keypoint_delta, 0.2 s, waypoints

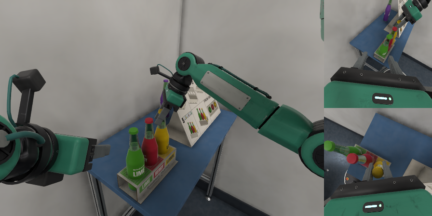R -4 301 508, -45 89 -2, -3 1 100, 27. L -143 229 266, 14 61 78, 98 0 -18, 64. Base. Camera 1322, 1 45 89, 100 -3 0

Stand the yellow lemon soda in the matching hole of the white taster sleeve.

R500502500500500526502499473 L500500500500500500500500500 B500500500
